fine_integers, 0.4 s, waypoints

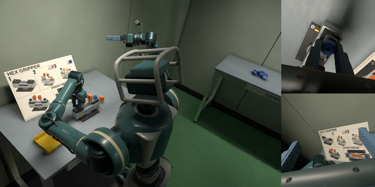R 438 -236 511, 88 44 -18, 37 -88 -31, 110. L 501 -34 105, 0 -1 -100, 97 24 0, 25. Base. Camera -244 567 916, 39 -71 -58, -80 -57 16
43809,-23605,51113,-20902,-1473,-16212,11000,50067,-3375,10509,19312,24685,-147,2503,0,0,0

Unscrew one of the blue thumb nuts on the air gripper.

43828,-23571,51106,-20907,-1476,-16210,11000,50098,-3340,10504,26483,16832,-178,4003,-10,3,0
